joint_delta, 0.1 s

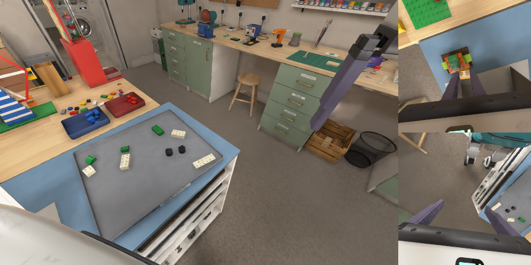R joints 109 36 -73 98 -69 115 -111, 410 -163 1188, 0 0 -100, 0 100 0, 128. L joints 75 132 -102 66 -71 73 -16, -53 764 930, 0 0 -100, 81 -58 0, 30. Torso joints 397. Base. Head 20 45. Camera 146 28 1368, 66 24 -71, 34 -94 0

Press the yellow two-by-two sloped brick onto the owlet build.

R500500500500499500500500 L507491478456511497539470 B500500500 E499500
